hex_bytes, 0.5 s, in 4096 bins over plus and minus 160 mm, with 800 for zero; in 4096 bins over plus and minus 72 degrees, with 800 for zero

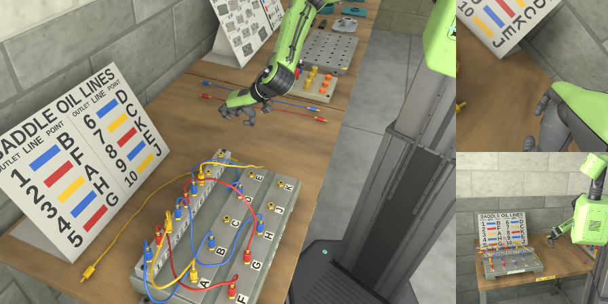R 46 644 885, 2 98 19, -93 -5 36, 23, tips 17 21 107, 16 73 108, 7 43 75, -10 40 66. Base. Camera 706, 2 65 76, 100 -3 0

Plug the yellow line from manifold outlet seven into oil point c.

7876B68C085E7C8A3BC46800800800800800800800800800800800800800800800
